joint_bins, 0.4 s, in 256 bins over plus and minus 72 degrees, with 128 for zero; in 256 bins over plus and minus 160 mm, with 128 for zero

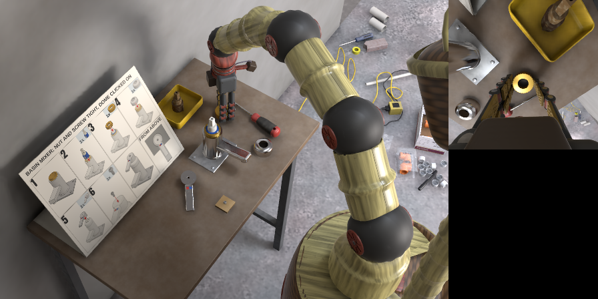R joints 47 40 29 69 0 42 -79, 497 -497 30, 0 0 -100, 53 -85 0, 49. Torso joints 266. Base. Camera 171 661 1493, 16 -56 -81, -96 -27 0

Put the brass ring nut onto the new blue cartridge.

127 116 125 134 128 137 92 75 128 128 128 128
